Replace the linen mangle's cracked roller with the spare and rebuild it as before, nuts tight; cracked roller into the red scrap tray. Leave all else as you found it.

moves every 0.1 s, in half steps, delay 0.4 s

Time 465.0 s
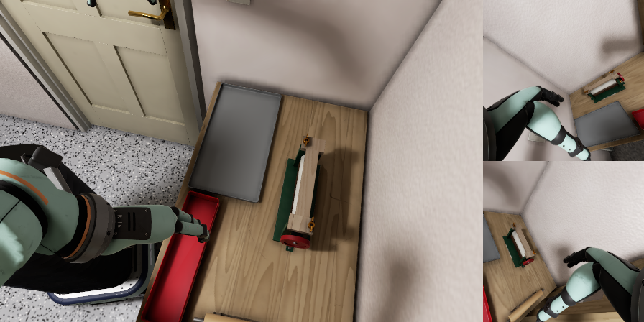C564 R475609276500600500599500513081t513490603i518589604m503590605e407593221 L451593371500600499401500487081t513510603i518411604m503410605e380578418

L532540478516514499500e550536489
L542556469517518498500e561552486
L548572463516524496500e568568485
L549584459513526496500e574590485
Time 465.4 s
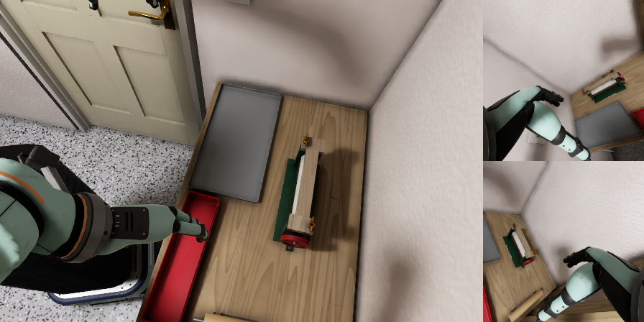C564 R475608276500600500599500513081t513490603i518589604m503590605e407592221 L453596370500600504400501490081t513510603i518411604m503410605e384580417

L551592457511526495500e574608482
L549600462506526494500e568626479
Re504504502 L543606470499520493500e556646483
L540608484492512491500e540664481
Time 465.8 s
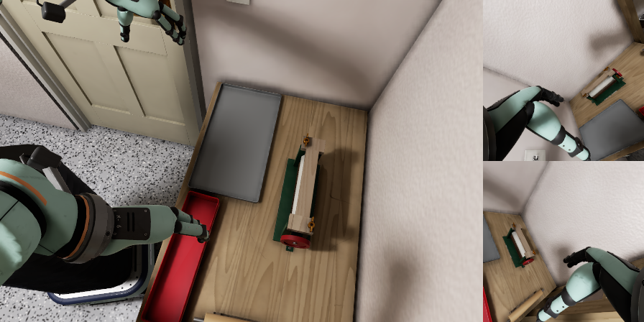C564 R475609276500600500599500513081t513490603i518589604m503590605e407593221 L465612362504599515400503507081t513510603i518411604m503410605e399595414

L535608502487506493500e519666482
L529612525486496497500e499666479
L520614544486486500500e481660474
L511618561487480504500e465648475
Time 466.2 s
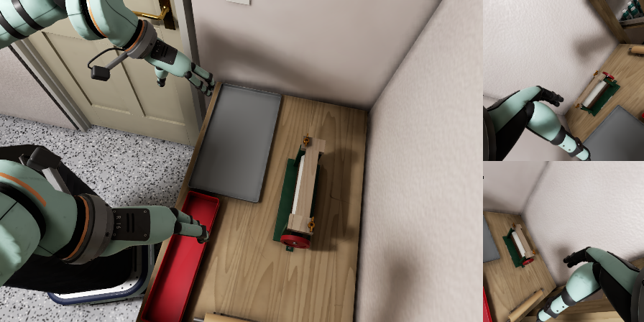C564 R475608276500600500599500513081t513490603i518589604m503590605e407593220 L476635355511598514403507522081t513510603i518411604m503410605e411626409

L500616572490476507500e454628475
L490610573493474510500e451608475
L480598566496474510500e454584478
L477580555497478508500e461562482
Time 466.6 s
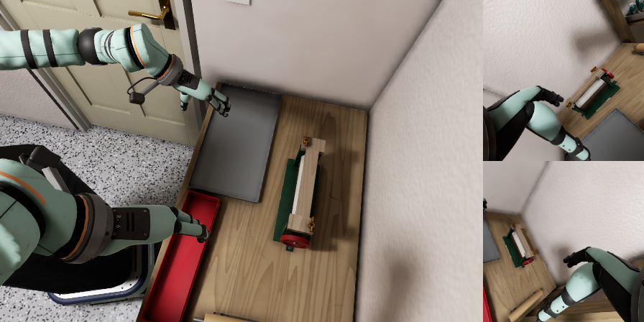C564 R475608276500600500599500513081t513490603i518589604m503590605e407593220 L481658361510599505402510516081t513510603i518411604m503410605e409653406

L482552539500486506500e472538488
L488526520501492504500e487518493
L494506506
hold
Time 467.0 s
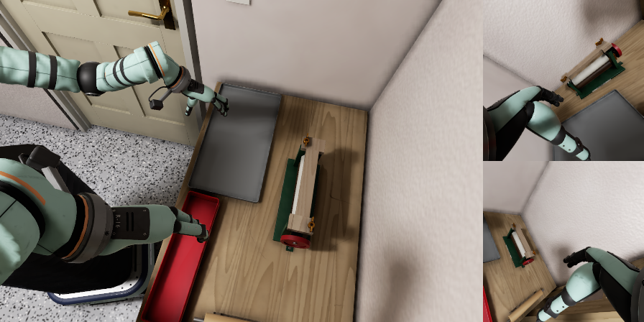C564 R475608276500600500599500513081t513490603i518589604m503590605e407593220 L478684378502600499400502494081t513510603i518411604m503410605e397681400

hold
hold
hold
hold
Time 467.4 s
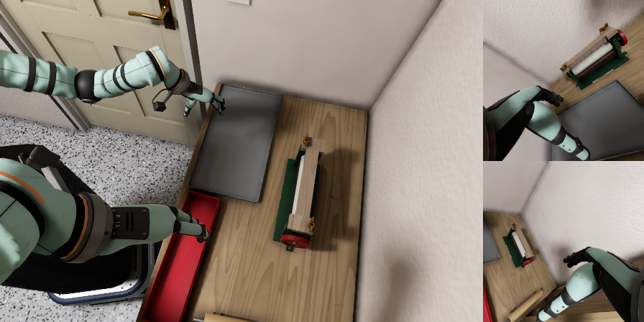C564 R475608276500600500599500513081t513490603i518589604m503590605e407593221 L477688381500600500400500491081t513510603i518411604m503410605e395684399

L496494501
hold
L496494501
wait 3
R497498506501500501500
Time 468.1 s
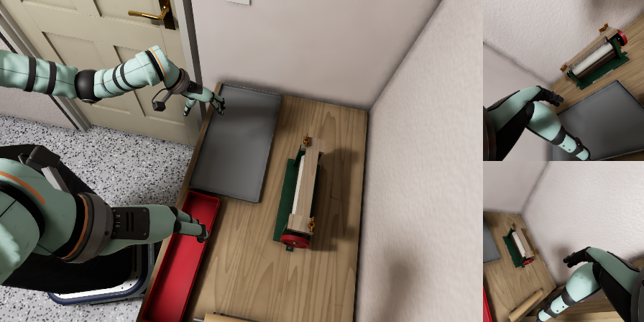C564 R475608276500600500599500513081t513490603i518589604m503590605e407593221 L476688381500600500400500491081t513510603i518411604m503410605e395684399

R500504514506500503500
R504512527513500505500e507502507
R506522541520498509500e514506512
R506528555527498513500e522516515
R507534571535502516500e526518519
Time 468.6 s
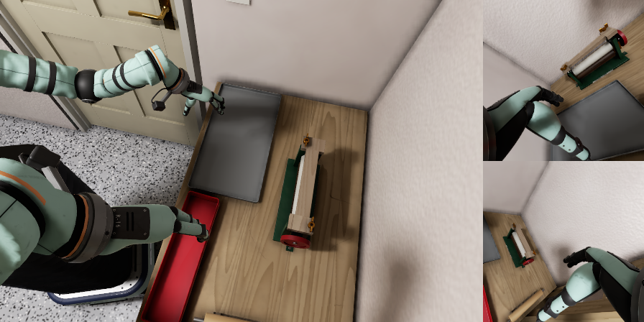C564 R475609277499600501599501513081t513490603i518589604m503590605e408593221 L476688381500600500400500491081t513510603i518411604m503410605e395684399

R508538584543504522500e528518523
R506540594552508528500e532526525
R504540603561512536500e536536526
R507536609568518543500e539544529
